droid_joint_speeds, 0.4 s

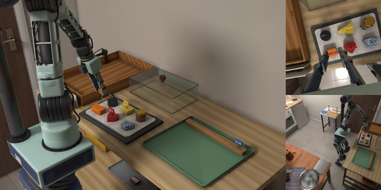R joints -59 9 -18 128 -12 31 48, 364 241 156, 26 2 -97, 5 -100 -1, 35. Torso joints 396. Base. Camera -410 -1037 947, 55 68 -49, 76 -65 -5

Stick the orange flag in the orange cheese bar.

[-0.13, 0.21, 0.01, 0.02, 0.00, -0.22, 0.16, 0.79, 0.003, 0.000, 0.000, 0.000]
